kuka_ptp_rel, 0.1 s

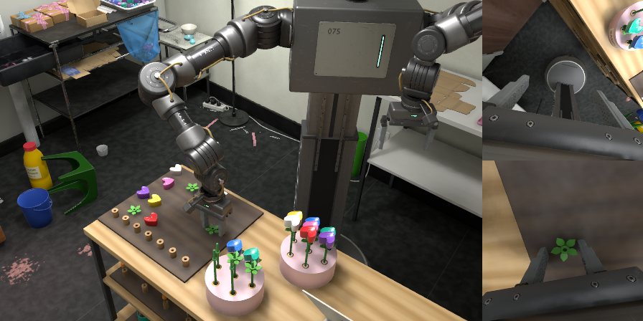R joints 74 53 -113 101 -56 -16 -14, 427 -388 28, 0 0 -100, -51 -86 0, 51. L joints 128 14 -120 136 -51 13 -153, 365 130 321, 0 0 -100, 0 -100 0, 110. Torso joints 887. Camera 1430 -232 1043, -80 -6 -60, -7 100 0

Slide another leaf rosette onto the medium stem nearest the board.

R: PTP_REL {A1 -0.06, A2 -0.02, A3 0.00, A4 -0.08, A5 0.06, A6 0.00, A7 -0.06}
